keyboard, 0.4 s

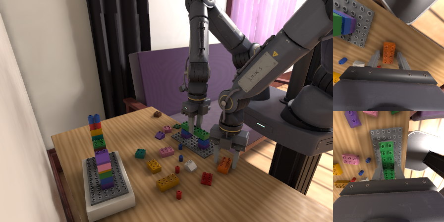R 108 388 670, 0 100 0, 79 0 62, 31. L 191 428 519, 0 100 0, 87 0 -50, 50. Base. Camera 455, -1 42 91, 100 1 0

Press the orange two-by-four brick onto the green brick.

R> f14 w1 x10 L> f6 x40
